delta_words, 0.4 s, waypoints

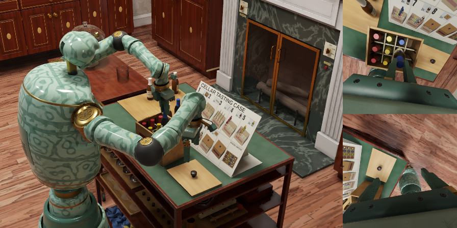R 79 1032 1452, -1 100 0, -34 0 -94, 110. L -28 1057 1792, 10 99 7, 63 0 -78, 18. Base. Camera 2072, 0 51 86, 100 0 0

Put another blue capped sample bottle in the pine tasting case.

R left 1 L left 2 down 45 tipaway 0 close 18 B500500500
